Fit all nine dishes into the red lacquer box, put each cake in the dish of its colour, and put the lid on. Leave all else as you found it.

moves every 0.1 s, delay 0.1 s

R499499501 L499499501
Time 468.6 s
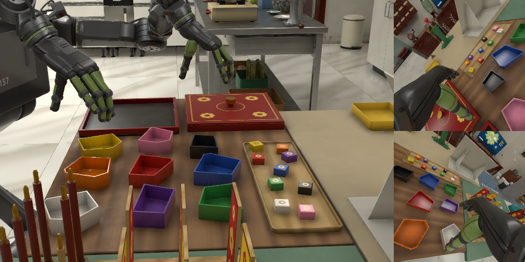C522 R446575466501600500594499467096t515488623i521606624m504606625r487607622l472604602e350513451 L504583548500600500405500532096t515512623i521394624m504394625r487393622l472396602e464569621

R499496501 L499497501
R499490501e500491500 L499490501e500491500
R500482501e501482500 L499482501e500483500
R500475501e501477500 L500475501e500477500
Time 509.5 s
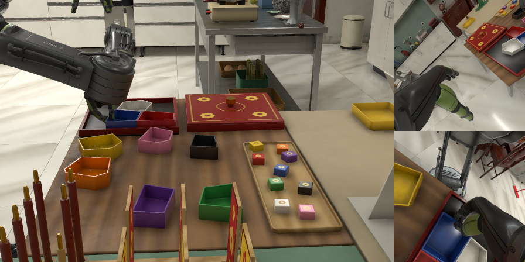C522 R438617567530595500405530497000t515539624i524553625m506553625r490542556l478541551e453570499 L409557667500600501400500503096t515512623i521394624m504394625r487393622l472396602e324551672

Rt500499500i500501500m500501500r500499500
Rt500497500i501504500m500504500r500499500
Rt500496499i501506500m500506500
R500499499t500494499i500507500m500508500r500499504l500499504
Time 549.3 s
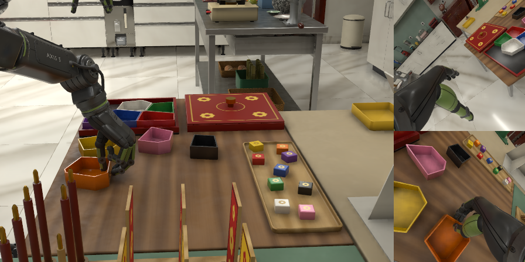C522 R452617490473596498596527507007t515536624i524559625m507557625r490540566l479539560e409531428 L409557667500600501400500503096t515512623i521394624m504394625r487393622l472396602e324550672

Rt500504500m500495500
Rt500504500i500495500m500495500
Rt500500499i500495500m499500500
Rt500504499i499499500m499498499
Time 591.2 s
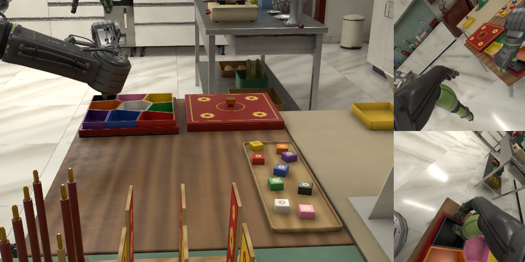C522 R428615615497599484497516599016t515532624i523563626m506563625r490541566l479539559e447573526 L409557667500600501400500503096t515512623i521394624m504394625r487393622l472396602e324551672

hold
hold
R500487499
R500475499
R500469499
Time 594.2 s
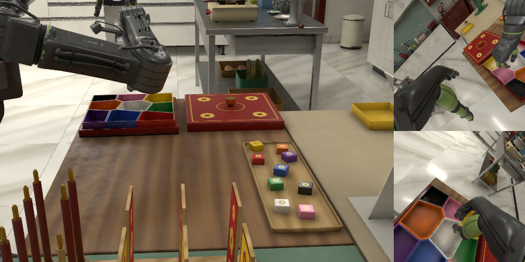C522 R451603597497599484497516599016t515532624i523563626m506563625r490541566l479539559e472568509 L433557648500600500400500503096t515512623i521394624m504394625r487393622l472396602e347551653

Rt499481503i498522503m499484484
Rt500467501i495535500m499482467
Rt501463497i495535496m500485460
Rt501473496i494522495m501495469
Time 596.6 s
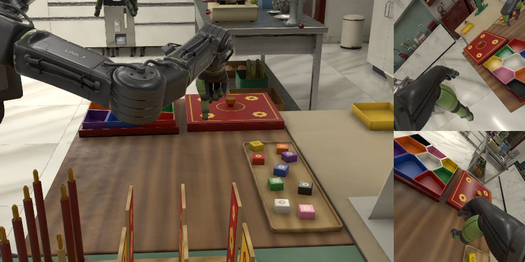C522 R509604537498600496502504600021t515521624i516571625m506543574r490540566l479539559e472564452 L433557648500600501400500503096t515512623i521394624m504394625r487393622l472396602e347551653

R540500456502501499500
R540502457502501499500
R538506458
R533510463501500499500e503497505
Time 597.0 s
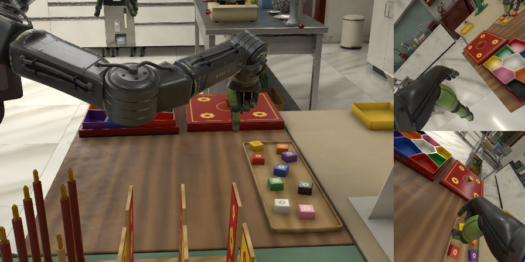C522 R527604518499600499503501600024t515519624i515574625m507543575r490540566l479539560e472563450 L433557648500600501400500503096t515512623i521394624m504394625r487393622l472396602e347551653

R524515474501500499500
R514516484
R505511494
hold
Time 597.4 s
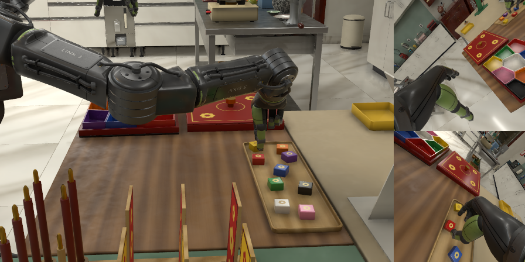C522 R537611508499600500503500600024t515519624i515574625m507543575r490540566l479539560e473564452 L433557648500600501400500503096t515512623i521394624m504394625r487393622l472396602e347551653

hold
R499498499
R499500499501502500500
R497504499501506499500
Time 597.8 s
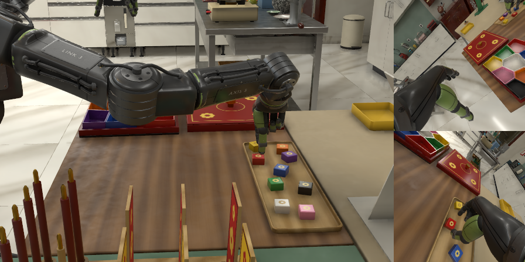C522 R537611508499600500503500600024t515519624i515574625m507543575r490540566l479539560e472564452 L433557648500600501400500503096t515512623i521394624m504394625r487393622l472396602e347551653

R496510499501508499500
R496513499500505499500
R498514499t500505500i499496500
R499512500
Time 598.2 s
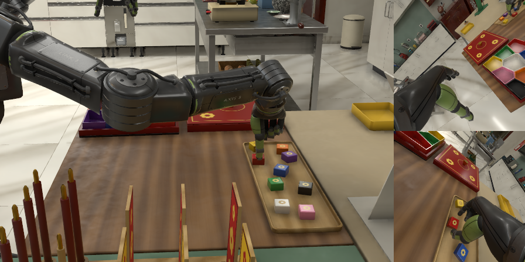C522 R536616507501600501512499599024t515519624i515574625m507543575r490540566l479539560e470566448 L433557648500600501400500503096t515512623i521394624m504394625r487393622l472396602e347551653

R499508500i500496500
Rt500504500i500496500
R499500500t500503500i500496500
R499499500t500503500i500496500
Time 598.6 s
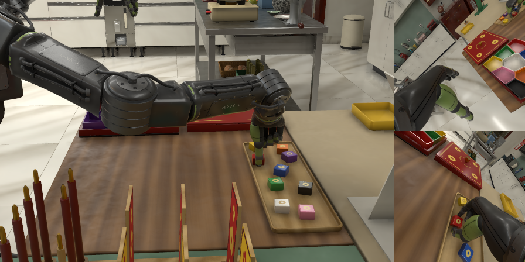C522 R536619508501600501512499599016t515525624i515569625m507543575r490540566l479539560e470567449 L433557648500600501400500503096t515512623i521394624m504394625r487393622l472396602e347551653

Rt500503500i500496500
Rt500501500i500501500
Rt500503499i500497499m500500499r500500499l500500499
Ri501496499m500500497r500500497l501500498
Rt500504499l501500497
Rm500500497r500500497
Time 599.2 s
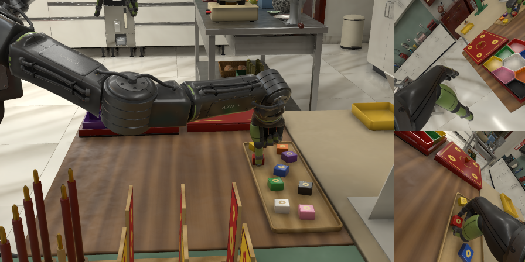C522 R536619508501600501511499599013t515527624i515566625m507543572r490540564l479539558e470567449 L433557648500600501400500503096t515512623i521394624m504394625r487393622l472396602e347551653

Rm500500497r500501498l500501498
Rr500501498l500501498
R499498501m500500498
hold
hold
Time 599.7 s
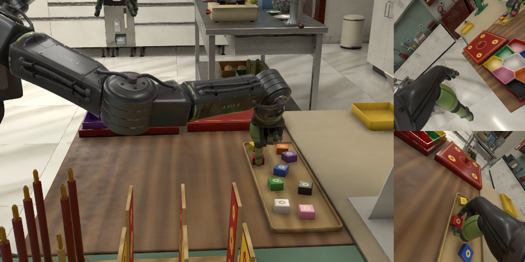C522 R536619508501600501512499599013t515527624i516567625m507544569r490541561l479540555e470567449 L433557648500600501400500503096t515512623i521394624m504394625r487393622l472396602e347551653

R499497500
R499487500
R498476500500501500500
R494465505500503500500
R487460513500505500500
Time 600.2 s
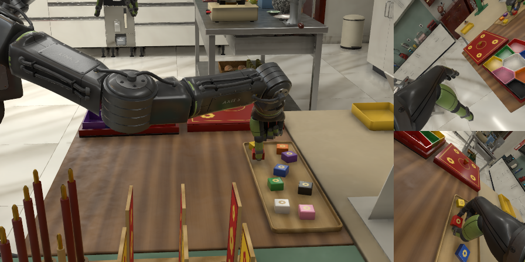C522 R535613508500600501513499599013t515527624i516567625m507543569r490541561l479540555e470564447 L433557648500600501400500503096t515512623i521394624m504394625r487393622l472396602e347551653

R475467525500509500500
R463480536500514500500e494491485
R456492541500516500500
R455496542501517500500
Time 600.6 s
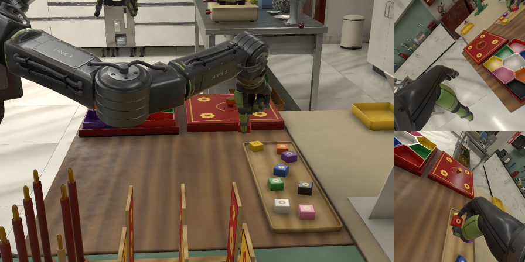C522 R523601520501600500528500596013t515527624i516567625m507543569r490541561l479540555e468560441 L433557648500600501400500503096t515512623i521394624m504394625r487393622l472396602e347551653

R454498542501518500500
R454499542500518500500t501503500m500500499r499501499
R453499541500517501500
R453498540501518501500
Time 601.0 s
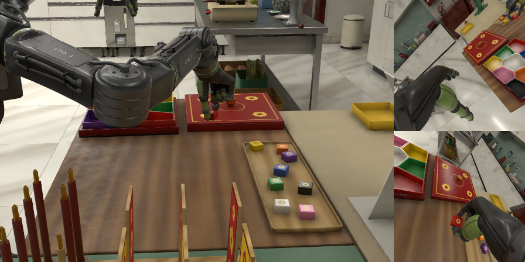C522 R504601538501600500551500586013t515527624i516567625m507544568r490541561l479540555e470564447 L433557648500600501400500503096t515512623i521394624m504394625r487393622l472396602e347551653

R453498538501518500500
R452498538501518500500
R453500536500518500500e510516555
R456503533500516500500
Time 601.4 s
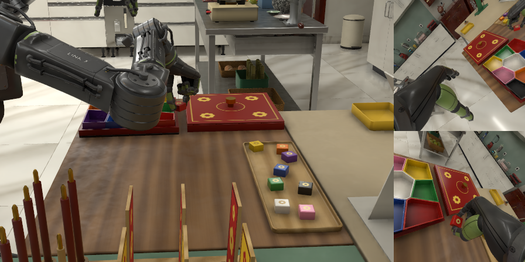C522 R483601555501600500572499570013t516527624i516566625m507543568r490541561l479540555e474571466 L433557648500600501400500503096t515512623i521394624m504394625r487393622l472396602e347551653

R466508524500512500500
R477513515500508500500
R489510506500504500500
hold
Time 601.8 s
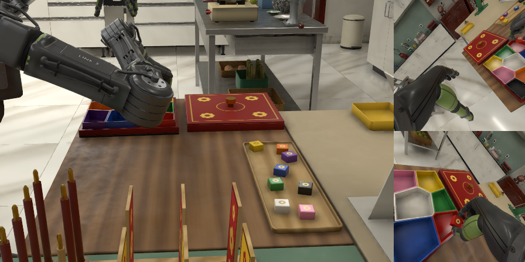C522 R470606564501600500582499557013t516527624i516566625m507543568r490541561l479540555e474577480 L433557649500600500400500503096t515512623i521394624m504394625r487393622l472396602e347551653

hold
hold
hold
hold
hold
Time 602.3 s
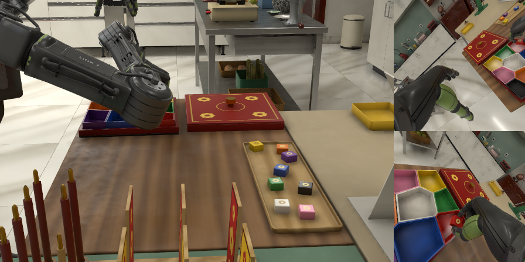C522 R470606564501600500582499557013t516527624i516566625m507543568r490541561l479540555e474577480 L433557648500600501400500503096t515512623i521394624m504394625r487393622l472396602e347550653

R501499498
hold
hold
hold
R500505500500500501500
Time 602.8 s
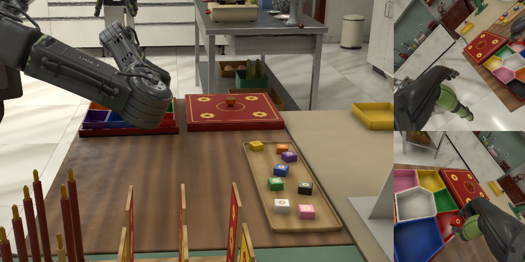C522 R470606564501600500582499557013t516527624i516566625m507543568r490541561l479540555e474577479 L433557648500600501400500503096t515512623i521394624m504394625r487393622l472396602e347551653

R500511500
R500517500
R500520500
R500519499
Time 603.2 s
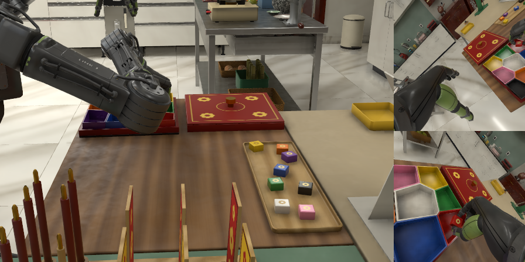C522 R471613565500600500582500557013t516527624i516566625m507543568r490541561l479540555e472580478 L433557648500600501400500503096t515512623i521394624m504394625r487393622l472396602e347551653

R500515499
R499510499
R499507499
Rt500501500i500499500
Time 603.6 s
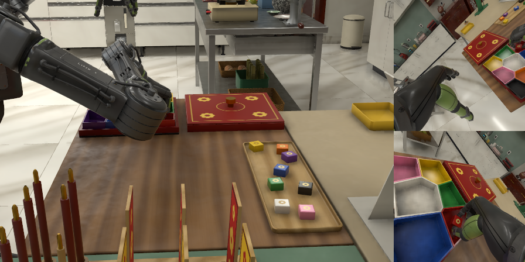C522 R471619564500600500582500557013t516527624i516566625m507543568r490541561l479540555e471582477 L433557648500600501400500503096t515512623i521394624m504394625r487393622l472396602e347550653

Rt500499500i500501500
Rt500497500i500503500
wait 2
Rt500499500m500500503r500500502l500500502
Ri500501500m500500504
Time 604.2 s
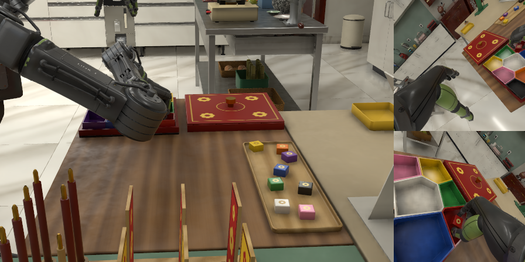C522 R471619565500600500582500557018t515524625i516569625m507543568r490541561l479540555e471582477 L433557648500600501400500503096t515512623i521394624m504394625r487393622l472396602e347551653

Rm499500505
Rr500500502l500500502
Rr500500502
R500497499m500500501
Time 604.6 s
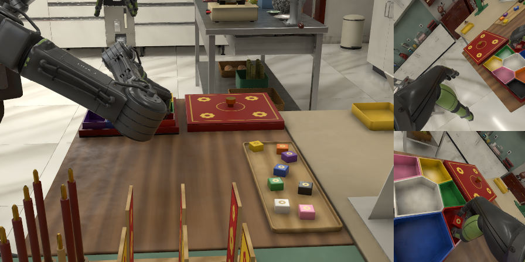C522 R471619564500600500582500557018t515523624i516570625m506543573r490541563l478540558e471582477 L433557648500600501400500503096t515512623i521394624m504394625r487393622l472396602e347551653

R500487499m500500501r500500501e505493501
R501476498t500496500i500504500r500499501l501499501e508487502
R508468492500499500500
R517467484500497500500r500499501
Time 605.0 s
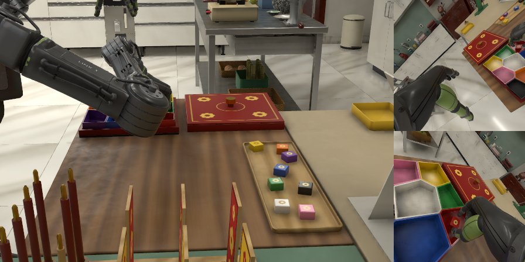C522 R471612564500600500582500557021t515522624i516572625m506543574r490541565l478539559e473578477 L433557648500600500400500503096t515512623i521394624m504394625r487393622l472396602e347551653

R530477471500494500500
R541488461500492501500
R546495456500492501500
R547499456500492500500
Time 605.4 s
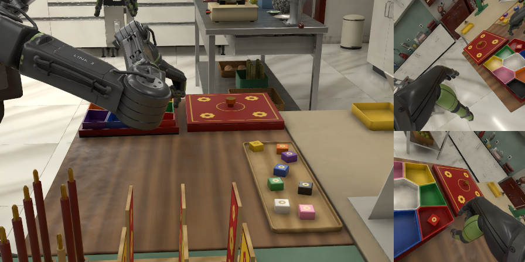C522 R486604551500600500576501565024t515520624i516574625m506543574r490540566l479539559e473569457 L433557648500600500400500503096t515512623i521394624m504394625r487393622l472396602e347551653

R546500456500492500500
R546500456500491500500
R546500456500491500500
R546500456500491500500e490484477
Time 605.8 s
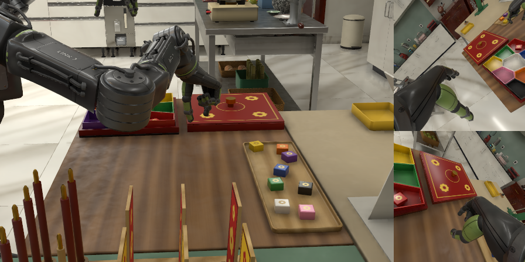C522 R506604533499600500568501574024t515520624i516574625m506543574r490540566l479539559e467562441 L433557648500600501400500503096t515512623i521394624m504394625r487393622l472396602e347551653

R546499456500492499500
R545499456500492499500
R544500456500491500500
R544501456500491500500
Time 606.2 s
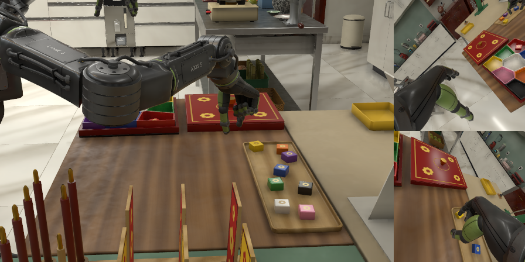C522 R526604514500600500558500581024t515520624i516574625m506543574r490540566l479539559e465558436 L433557648500600501400500503096t515512623i521394624m504394625r487393622l472396602e347551653

R543504457500491499500
R540508460500492499500
R529515471500494500500
R517519482499496500500
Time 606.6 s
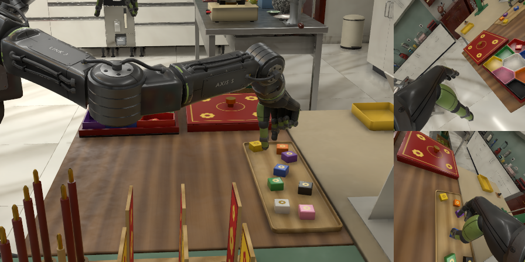C522 R545607496499600501548499588024t515520624i516574625m506543574r490540566l479539559e469561443 L433557648500600501400500503096t515512623i521394624m504394625r487393622l472396602e347551653

R507513491
hold
R499499499
hold
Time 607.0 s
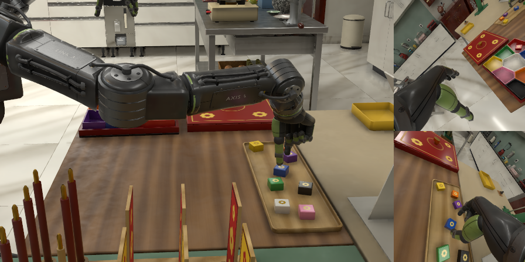C522 R548611493499600500546500589024t515520624i516574625m506543574r490540566l479539559e469562445 L433557648500600501400500503096t515512623i521394624m504394625r487393622l472396602e347551653

R499500500500500499500
R498504500500498499500
R497509499501496499500
R497513499501496499500
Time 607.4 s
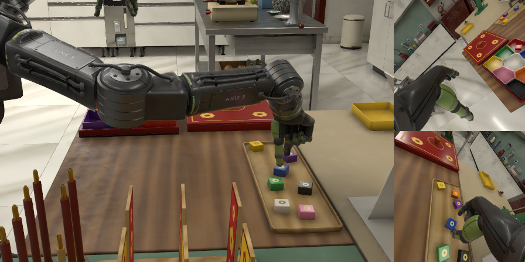C522 R547613493500600500544500590024t515520624i516574625m506543574r490540566l479539559e469563445 L433557648500600501400500503096t515512623i521394624m504394625r487393622l472396602e347551653

R498513500t500506500i500496500
R498511500
R499508500t500506500
Rt499505500i499496500
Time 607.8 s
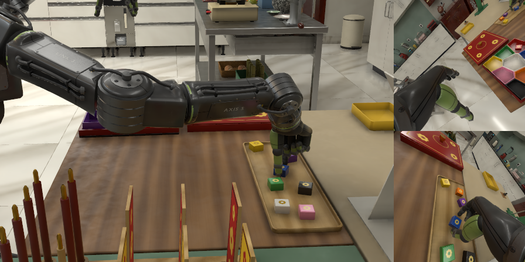C522 R547619492501600501542499591018t515524625i516571625m506543574r490540566l479539559e469565445 L433557648500600501400500503096t515512623i521394624m504394625r487393622l472396602e347551653

Rt499504500i499496500
Rt500504500
Rt500505500i500495500
R499499500t501503499i501496499
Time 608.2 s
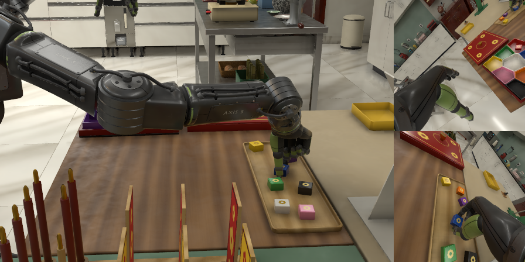C522 R547619493501600501542499591013t515528625i515569626m506543574r490540566l479539559e469566445 L433557648500600501400500503096t515512623i521394624m504394625r487393622l472396602e347551653

Rt501503499m500500498r500500498l500500498
Rt501506499i501494499m500500497r500500497
Rt500506499m500500497l501500497
Rm500500497r500500497
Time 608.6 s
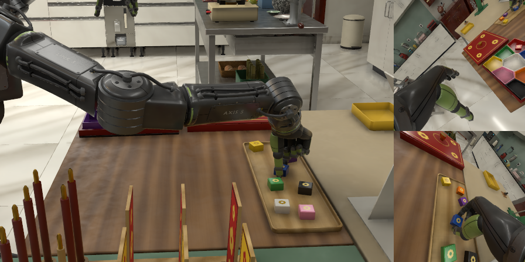C522 R547620493501600501542499591012t515529625i516568626m506543571r490540563l479539557e469566445 L433557648500600501400500503096t515512623i521394624m504394625r487393622l472396602e347551653

hold
Rm500501498r500501498l500501499
R498498501
hold
hold
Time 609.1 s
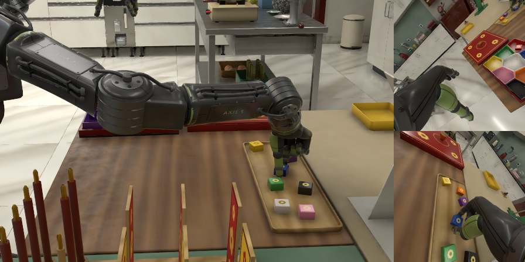C522 R547619493501600501542499591012t515529625i516568626m506544569r490541561l479540555e469566445 L433557648500600501400500503096t515512623i521394624m504394625r487393622l472396602e347551653

hold
R499488500
R498476500
R494465504e498484490
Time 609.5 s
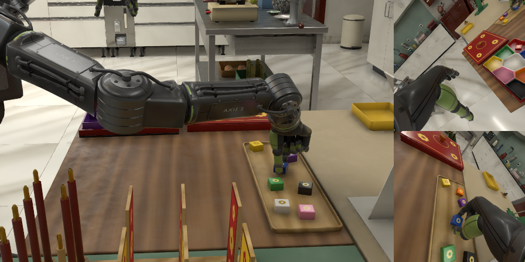C522 R547615493501600501542499591012t515529625i516568626m506544569r490541561l479540555e469564444 L433557648500600501400500503096t515512623i521394624m504394625r487393622l472396602e347551653

R486461510
R472467520
R459478529
R453489534
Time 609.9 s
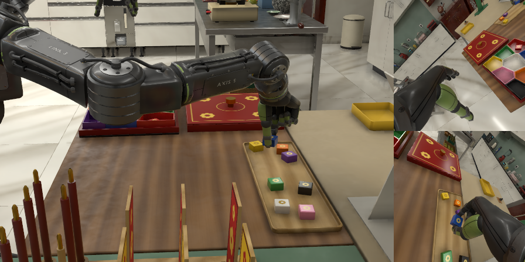C522 R536602501501600501542499591012t515529625i516568626m506544569r490541561l479540555e466558436 L433557648500600501400500503096t515512623i521394624m504394625r487393622l472396602e347551653

R451496535
R451499536
R451499536
R451498536
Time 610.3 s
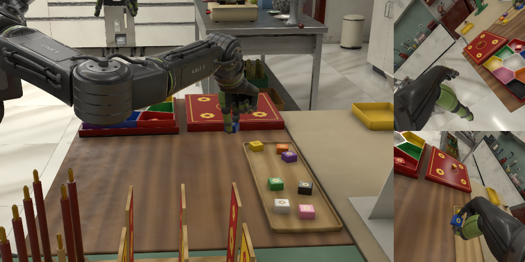C522 R515601516501600500542499591012t515529625i516568626m506544569r490541561l479540555e463557432 L433557648500600501400500503096t515512623i521394624m504394625r487393622l472396602e347551653

R451498535
R452499535500501500500e506505509
R452499535e509506513
R452498536
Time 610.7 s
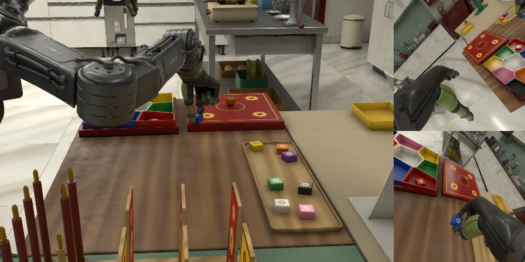C522 R494601531501600500542499591012t515529625i516568626m506544569r490541561l479540555e465559436 L433557648500600501400500503096t515512623i521394624m504394625r487393622l472396602e347551653

R452498535
R452498535
R452498535
R452499535
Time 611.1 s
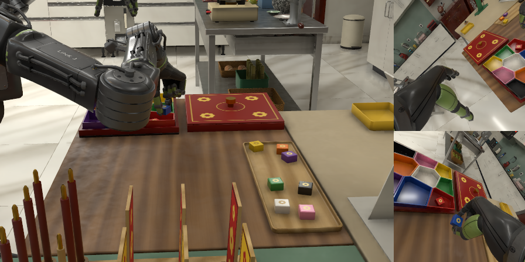C522 R474601547501600500542500591012t515529625i516568626m506544569r490541561l479540555e471566450 L433557648500600501400500503096t515512623i521394624m504394625r487393622l472396602e347551653

R452499535
R453501534
R457504531501500500500
R467509523e500514537
